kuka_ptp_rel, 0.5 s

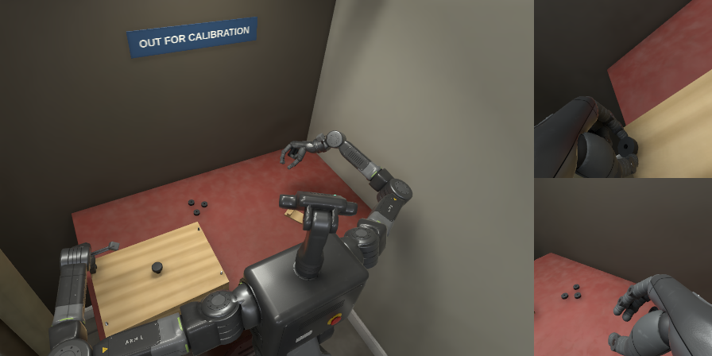R joints 70 67 -56 86 116 -59 7, 522 -293 1092, -10 64 -76, 96 25 9, 22, tips 15 28 125, 24 66 125, 6 66 126, -10 41 66, -21 39 60. L joints 70 85 -74 97 77 -49 18, 467 497 964, 0 0 -100, -100 -3 0, 11, tips 16 -29 124, 15 -65 125, 7 -45 69, -10 -42 61, -21 -40 55. Torso joints 319. Base. Camera -318 369 2026, 59 -41 -69, -49 -87 9

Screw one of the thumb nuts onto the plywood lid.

R: GRIP(22.2)
L: GRIP(0.0)
L: SET_thumb({thumb_x -6.1, thumb_y -3.1, thumb_z 0.3})
L: SET_index({index_x 6.2, index_y 2.9, index_z -0.9})
